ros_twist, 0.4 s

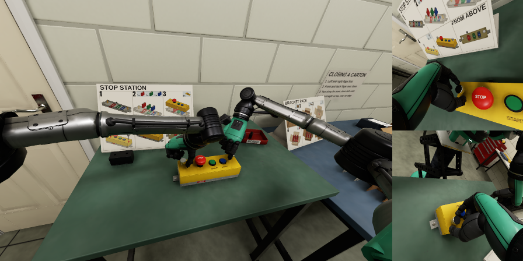R 450 -317 959, 1 1 -100, -59 81 0, 16, tips 15 25 124, 15 69 125, 7 44 74, -10 40 66, -21 39 59. L 475 -128 960, 0 0 -100, -91 -42 -1, 17, tips 15 -24 124, 15 -69 125, 6 -43 74, -10 -40 66, -21 -39 60. Base. Camera 152 -34 1297, 78 -33 -53, -36 -93 5

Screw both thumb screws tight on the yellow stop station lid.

right_twist: {linear: {x: 0.000, y: -0.001, z: -0.002}, angular: {x: 0.01, y: 0.00, z: 0.22}}
right_gripper: {position: 0.009}
right_thumb: {thumb_x: 0.000, thumb_y: 0.010, thumb_z: 0.002}
right_index: {index_x: 0.000, index_y: -0.011, index_z: 0.000}
right_middle: {middle_x: 0.000, middle_y: 0.000, middle_z: 0.000}
right_ring: {ring_x: 0.000, ring_y: 0.000, ring_z: 0.000}
right_little: {little_x: 0.000, little_y: 0.000, little_z: 0.000}
left_twist: {linear: {x: 0.000, y: -0.003, z: -0.001}, angular: {x: 0.00, y: 0.00, z: 0.24}}
left_gripper: {position: 0.009}
left_thumb: {thumb_x: 0.000, thumb_y: -0.015, thumb_z: 0.000}
left_index: {index_x: 0.000, index_y: 0.011, index_z: 0.000}
left_middle: {middle_x: 0.000, middle_y: 0.000, middle_z: 0.000}
left_ring: {ring_x: 0.000, ring_y: 0.000, ring_z: 0.000}
left_little: {little_x: 0.000, little_y: 0.000, little_z: 0.000}
cmd_vel: {linear: {x: 0.000, y: 0.000}, angular: {z: 0.000}}
